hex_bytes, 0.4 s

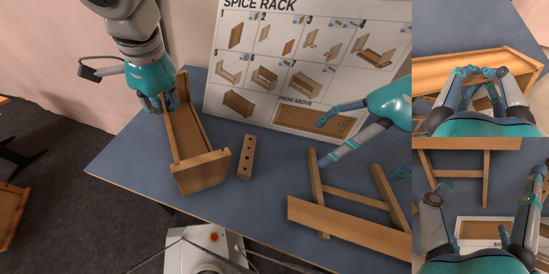R 273 210 145, 0 100 0, -45 0 89, 114, tips 0 -64 123, 92 0 112, 0 63 123, -90 0 114. L -96 204 251, -5 97 24, -88 -16 45, 6, tips 0 9 122, 9 0 122, 0 -10 122, -9 0 122. Base. Head -5 52. Camera 312, 0 79 62, 100 0 0

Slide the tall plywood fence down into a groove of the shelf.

8008008008008008001738008008008008008008008008008008008007F88067E4800800800E407F397F908A40826A517F35C3A385D8826A16800800800800800
